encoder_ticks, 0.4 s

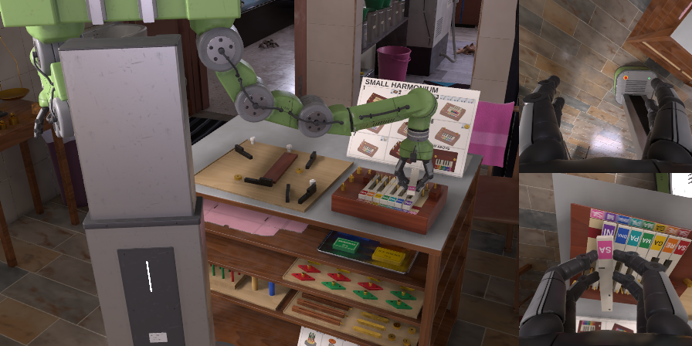R joints 83 28 28 42 138 122 -15, 151 -739 898, 0 0 -100, 34 94 1, 17, tips 19 -16 146, 18 17 146, -18 17 145, -18 -16 146. L joints 26 -35 92 60 71 -160 135, 398 348 1011, 0 0 -100, 0 -100 0, 126, tips 18 74 147, 18 -74 147, -18 -74 147, -18 74 147. Torso joints 769. Base. Camera -1350 -281 1715, 89 0 -45, -2 -100 -4
2989,2365,2372,2523,3623,3432,1881,17,19,-16,146,18,17,146,-18,17,145,-18,-16,146,2339,1647,3099,2730,2850,229,3582,126,18,74,147,18,-74,147,-18,-74,147,-18,74,147,769,0,0,2048

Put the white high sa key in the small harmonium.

3021,2419,2307,2503,3648,3379,2018,2,19,-4,141,18,-1,139,-18,0,139,-18,1,139,2340,1648,3097,2730,2850,229,3582,126,18,74,147,18,-74,147,-18,-74,147,-18,74,147,769,0,0,2048
